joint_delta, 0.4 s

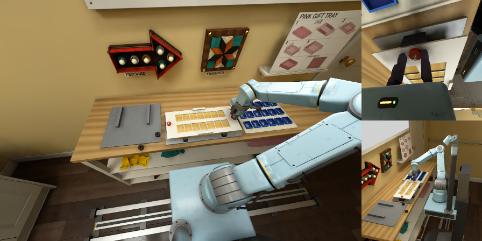R joints 84 49 79 127 -80 70 -79, 397 -192 66, 1 -1 -100, -100 0 -1, 32. Torso joints 496. Base. Camera 13 175 614, 59 -8 -80, -13 -99 0

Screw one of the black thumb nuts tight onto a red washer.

R508491512497512507488498 B500500500
